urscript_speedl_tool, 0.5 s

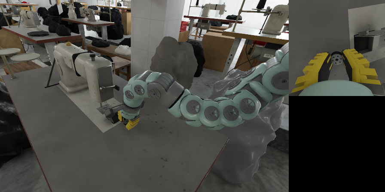R -50 407 428, -19 96 21, -68 -28 67, 20. Camera 458, 3 55 84, 100 -5 0

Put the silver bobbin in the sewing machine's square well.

speedl(in_tool([-0.006, 0.121, 0.050, -0.12, 0.00, -0.01]), a=5)
rq_move(210)
